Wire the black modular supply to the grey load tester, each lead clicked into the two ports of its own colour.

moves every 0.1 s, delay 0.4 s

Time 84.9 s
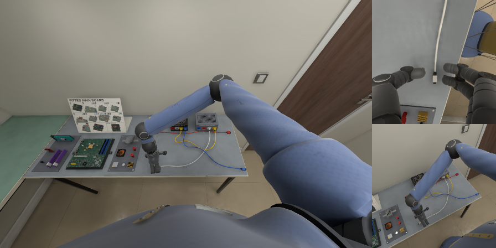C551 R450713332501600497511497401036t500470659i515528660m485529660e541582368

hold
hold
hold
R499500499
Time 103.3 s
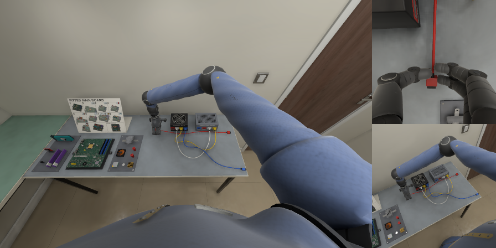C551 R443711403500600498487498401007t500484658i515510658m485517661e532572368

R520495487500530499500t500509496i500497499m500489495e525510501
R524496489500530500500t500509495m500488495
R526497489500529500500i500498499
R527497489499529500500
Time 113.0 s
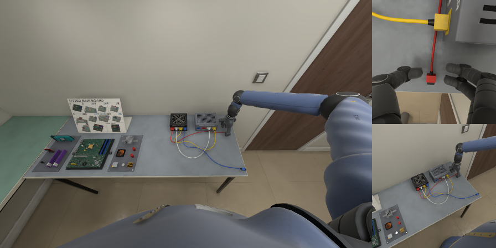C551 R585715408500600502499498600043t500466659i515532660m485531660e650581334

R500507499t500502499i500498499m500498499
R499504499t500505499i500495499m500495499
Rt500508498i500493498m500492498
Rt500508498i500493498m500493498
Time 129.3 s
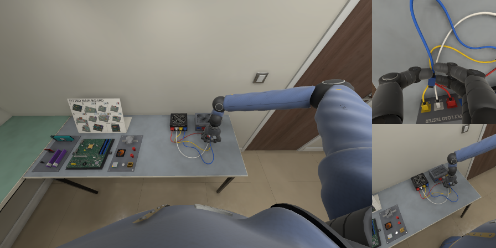C551 R544704376500600500403500523002t500486658i515508659m485513661e640574344

R487512520501494500500
R494513515501497501500
R498510511
R500505505501500500500
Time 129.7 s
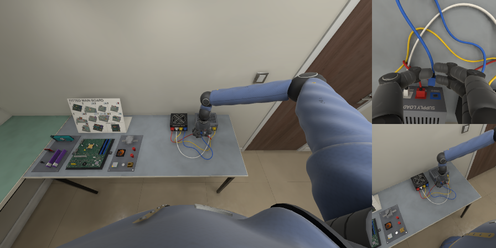C551 R530705389500600499400500498002t500486658i515508659m485513661e623573355

R499501502t500506497i500497498m500492496
Rt500504498i500499499m500494497
hold
R499499499
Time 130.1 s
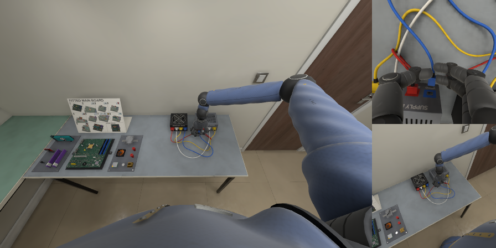C551 R527711395499600500400499494002t500486658i515508659m485513661e617576357

hold
hold
hold
hold
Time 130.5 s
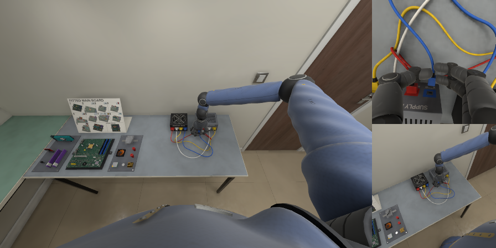C551 R527711395500600500400500494003t500486658i515508659m485513661e617576357

R499500502501500499500
R499501507502501498500
R499502510503502497500
R499502512503502497500
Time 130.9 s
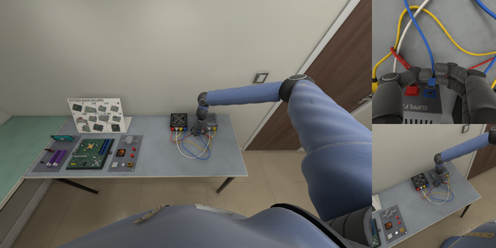C551 R527711395500600500400500494003t500486658i515509659m485513661e617576357

R499501511502501498500
R499499509
R499499507502500499500
R499499506m500493497
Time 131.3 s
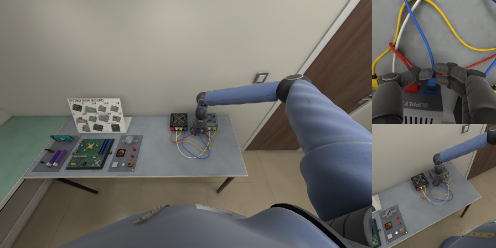C551 R527712399502600503400503496003t500486658i515509659m485513661e614577358

R499499507502501500500t500506497i500497498m500492497
R500499507502501500500i500496498m500492496e498499501
R500499506t500507496i500495498m500491496
R499498506501500500500t500508495i500495497m500490495
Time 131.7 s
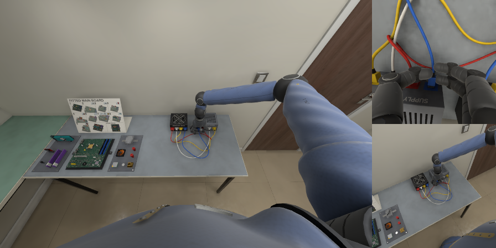C551 R527713402504600505400504496003t500486658i515509659m485513661e612577360

Rt500509495i500494497m500489495
R500498505i500495497
hold
R499498506499501498500
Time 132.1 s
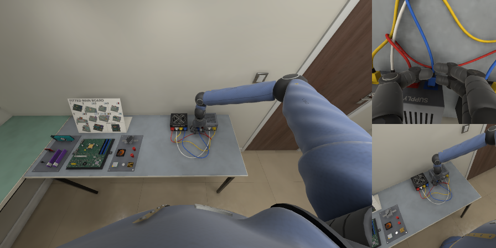C551 R527713404504600507400504497002t500486658i515508659m485513661e612577360

R499498507499503496500
R498498507499504494500
R497498508499505493500
R497499509498504494500
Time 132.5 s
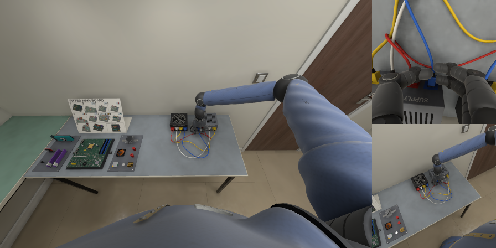C551 R527713404504600507400504497002t500486658i515507659m485513661e612577360

R498498509499502496500
hold
R499498507
R499498505
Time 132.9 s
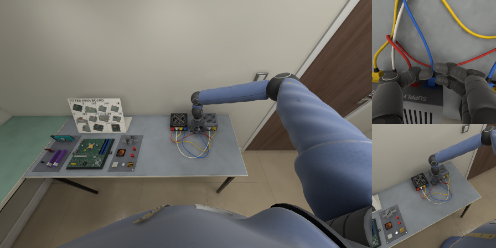C551 R527713404513599505401513503002t500485658i515507659m485513660e603577363

R499498503
R499498502
hold
hold
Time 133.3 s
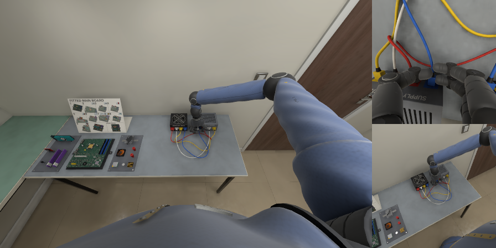C551 R527713405514599505401514503002t500485658i515507659m485513660e602577364

R498498505500501498500
R498499507500502497500
R498499509
R498499511500501499500
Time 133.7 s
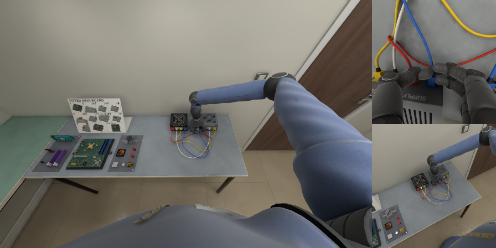C551 R527713404515599505401514503002t500485658i515507659m485513660e602577363

R498499510
R499499508
R498499504
R498499502
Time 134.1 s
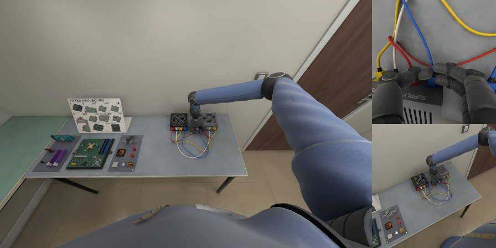C551 R527713405517598505402517505002t500485658i515506659m485513660e600577365

R498499502
hold
hold
R498499501t500508496i500499498m500493496
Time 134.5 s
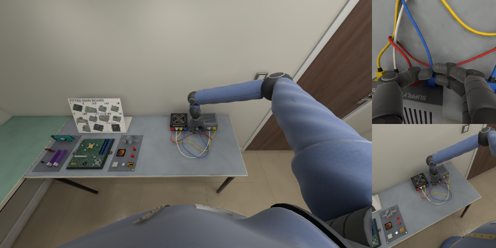C551 R527713405517598505402517506002t500485658i515506658m485513660e600578365

R498499499t500497500i500510501m500503499
R498498498t500486502i500522502m500515500
R498496497t500482501i500524502m500519500
R499493496t500482501m500517500
R500489495t500491500m500509500e501493501
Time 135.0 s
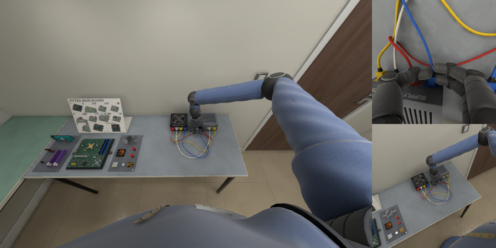C551 R527713404517598505402517506002t500485658i515507658m485513660e600577364

R499481492t500498500m500503500e501482503
R499473489499500500500e500470505
R499464483499500501500t500501499e508469502
R499458478499499503500e522471496
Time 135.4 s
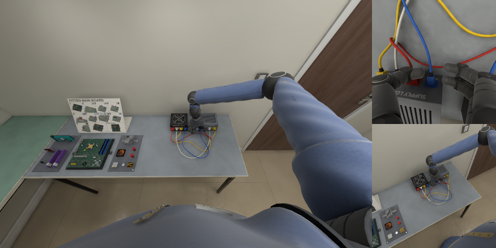C551 R527711402517598505402517506043t500465659i515531660m485532660e601576363

R500455474498498506500e531477491
R501454472497497508500e537479487
R501458472496497508500e538482485
R500463476497498508500e532484486
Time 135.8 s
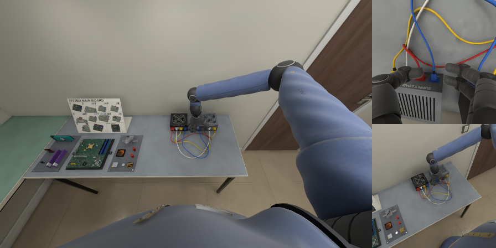C551 R527700397516599504401516505043t500466659i515532660m485532660e603566365

R499473482497498506500e525491488
R498481489498499504500e518495491
R498491494
R499497497
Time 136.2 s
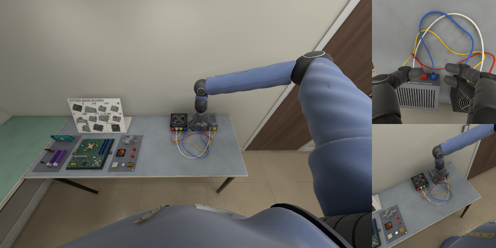C551 R527682386505600502400505501043t500466658i515532660m485532660e617556360

hold
hold
hold
hold
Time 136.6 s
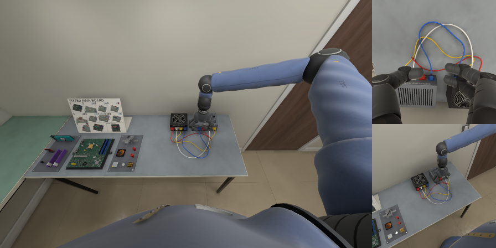C551 R527676382500600500400500500043t500466658i515532660m485532660e624552357

hold
hold
hold
hold
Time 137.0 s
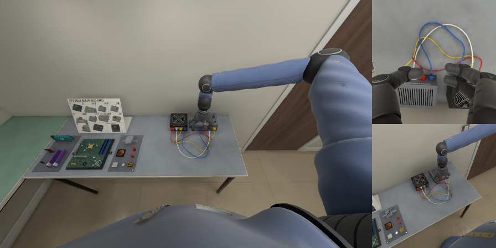C551 R527676382500600500400500500043t500466658i515532660m485532660e624552356

hold
hold
hold
hold
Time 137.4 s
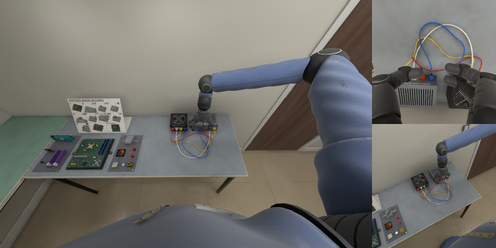C551 R527676382500600500400500500043t500466658i515532660m485532660e624552356

done
